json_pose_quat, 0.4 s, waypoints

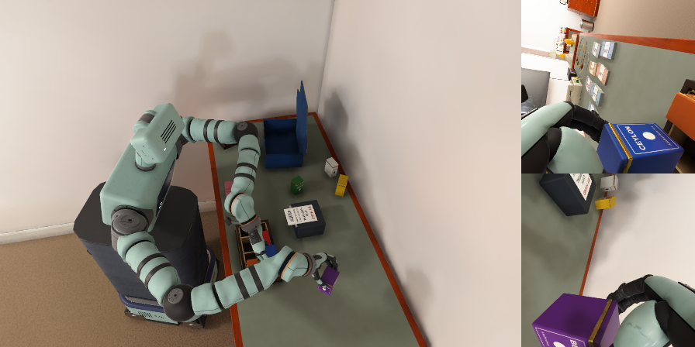R 738 -255 971, 57 -24 -79, 39 92 0, 47, tips 12 9 104, 19 69 105, 5 69 105. L 547 -177 919, 48 14 -87, -31 95 -1, 42, tips 13 -11 105, 20 -66 106, 5 -65 105. Base. Camera 609 -734 1956, -10 65 -75, 99 15 0
{"right": {"position": [0.738, -0.255, 0.971], "rotation": [0.319, 0.187, 0.927, -0.064], "gripper": 0.047, "thumb": [0.012, 0.009, 0.104], "index": [0.019, 0.069, 0.105], "middle": [0.005, 0.069, 0.105]}, "left": {"position": [0.547, -0.177, 0.919], "rotation": [0.255, -0.156, 0.954, 0.034], "gripper": 0.042, "thumb": [0.013, -0.011, 0.105], "index": [0.020, -0.066, 0.106], "middle": [0.005, -0.065, 0.105]}, "base": [0.000, 0.000, 0.000]}

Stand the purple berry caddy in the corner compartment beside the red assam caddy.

{"right": {"position": [0.738, -0.254, 0.971], "gripper": 0.032, "thumb": [0.013, 0.032, 0.100], "index": [0.019, 0.057, 0.104], "middle": [0.005, 0.057, 0.103]}, "left": {"position": [0.544, -0.174, 0.893], "rotation": [0.255, -0.152, 0.955, 0.027], "gripper": 0.027, "thumb": [0.013, -0.032, 0.101], "index": [0.019, -0.056, 0.104], "middle": [0.005, -0.053, 0.101]}}
